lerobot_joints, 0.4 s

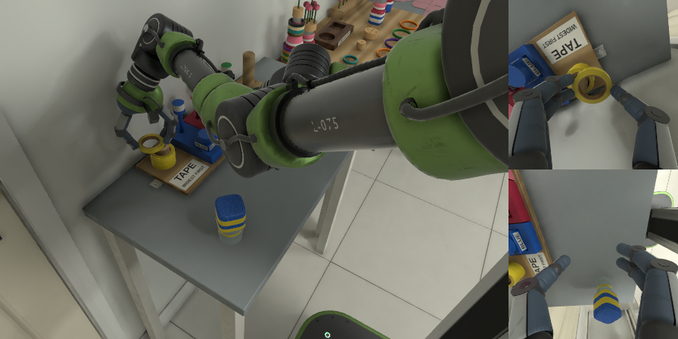R joints -23 -12 122 -16 -73 -157, 425 -107 112, 0 0 -100, -100 1 0, 66, tips 0 -42 145, 12 41 147, -12 41 147. L joints -28 40 50 -40 -87 -93, 661 -9 106, 0 0 -100, 54 84 0, 50, tips 0 33 145, 12 -35 147, -12 -34 147. Torso joints 748. Base. Camera 144 424 689, 34 -60 -72, -85 -52 3
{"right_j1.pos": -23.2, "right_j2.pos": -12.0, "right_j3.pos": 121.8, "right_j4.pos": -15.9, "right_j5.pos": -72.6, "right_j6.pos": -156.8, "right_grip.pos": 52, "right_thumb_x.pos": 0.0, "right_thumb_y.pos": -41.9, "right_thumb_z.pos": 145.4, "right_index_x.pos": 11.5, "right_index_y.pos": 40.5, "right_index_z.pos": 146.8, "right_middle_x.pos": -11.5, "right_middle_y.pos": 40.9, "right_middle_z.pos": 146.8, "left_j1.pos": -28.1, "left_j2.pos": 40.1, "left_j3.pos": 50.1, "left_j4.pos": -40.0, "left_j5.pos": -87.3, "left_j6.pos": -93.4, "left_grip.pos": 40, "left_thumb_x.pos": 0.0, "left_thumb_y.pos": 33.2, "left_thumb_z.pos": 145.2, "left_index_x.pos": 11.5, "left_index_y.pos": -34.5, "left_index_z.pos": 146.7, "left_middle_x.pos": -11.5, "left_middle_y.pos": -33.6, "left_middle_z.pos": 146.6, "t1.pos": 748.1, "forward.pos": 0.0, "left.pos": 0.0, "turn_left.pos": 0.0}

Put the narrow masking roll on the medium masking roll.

{"right_j1.pos": -23.2, "right_j2.pos": -12.0, "right_j3.pos": 121.9, "right_j4.pos": -15.9, "right_j5.pos": -72.6, "right_j6.pos": -156.8, "right_grip.pos": 52, "right_thumb_x.pos": 0.0, "right_thumb_y.pos": -42.4, "right_thumb_z.pos": 145.4, "right_index_x.pos": 11.5, "right_index_y.pos": 40.1, "right_index_z.pos": 146.8, "right_middle_x.pos": -11.5, "right_middle_y.pos": 41.2, "right_middle_z.pos": 146.8, "left_j1.pos": -30.6, "left_j2.pos": 44.8, "left_j3.pos": 39.7, "left_j4.pos": -40.4, "left_j5.pos": -85.9, "left_j6.pos": -86.2, "left_grip.pos": 28, "left_thumb_x.pos": 0.0, "left_thumb_y.pos": 22.9, "left_thumb_z.pos": 143.5, "left_index_x.pos": 11.5, "left_index_y.pos": -25.5, "left_index_z.pos": 145.4, "left_middle_x.pos": -11.5, "left_middle_y.pos": -24.2, "left_middle_z.pos": 144.7, "t1.pos": 748.1, "forward.pos": 0.0, "left.pos": 0.0, "turn_left.pos": 0.0}
